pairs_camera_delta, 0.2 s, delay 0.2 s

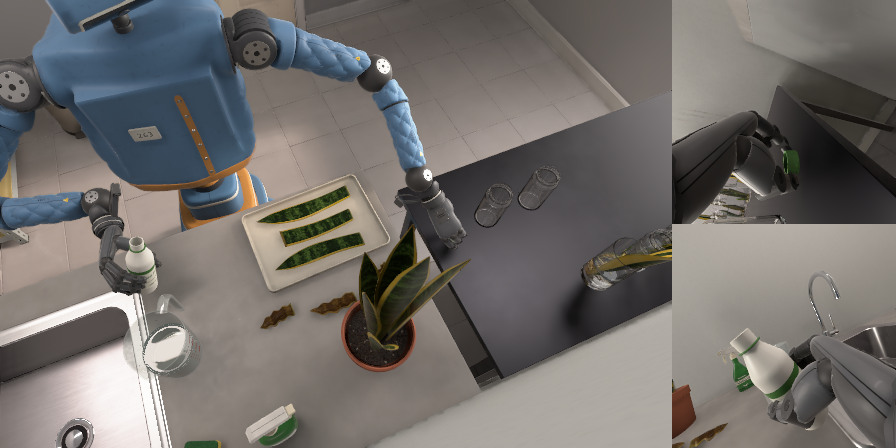R -418 107 926, 85 51 9, -30 64 -71, 37, tips 16 17 123, 26 69 125, 6 73 125, -15 76 121. L 343 41 1215, 58 37 73, -22 -79 58, 16, tips 16 -23 124, 25 -65 125, 6 -45 66, -13 -42 59. Camera 1134, -1 -46 -89

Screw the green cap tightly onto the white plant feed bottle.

R: position x=+0 y=+0 z=+0 rotation rx=+0.0 ry=-0.1 rz=+0.1 grip=-15 thumb thumb_x=+3 thumb_y=+31 thumb_z=-8 index index_x=-1 index_y=-18 index_z=-5 middle middle_x=+0 middle_y=-11 middle_z=-3 ring ring_x=+0 ring_y=-3 ring_z=+0 | L: position x=-37 y=-32 z=+12 rotation rx=-2.1 ry=-17.4 rz=-1.9 grip=-16 thumb thumb_x=+0 thumb_y=-8 thumb_z=-1 index index_x=+0 index_y=+8 index_z=-2 middle middle_x=+0 middle_y=+0 middle_z=-2 ring ring_x=+0 ring_y=+0 ring_z=-2
